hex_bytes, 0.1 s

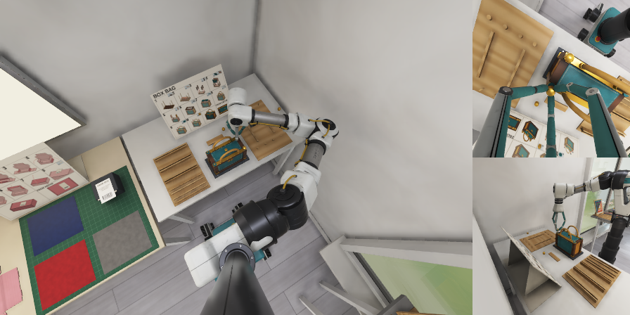R 0 954 497, 0 100 -1, -87 -1 -49, 14, tips 0 -14 198, 11 7 198, -12 7 199. Base. Camera 1119, 0 93 36, 100 0 0

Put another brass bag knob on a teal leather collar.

8057FD800800800800FFF800800800800800800800800800800800800
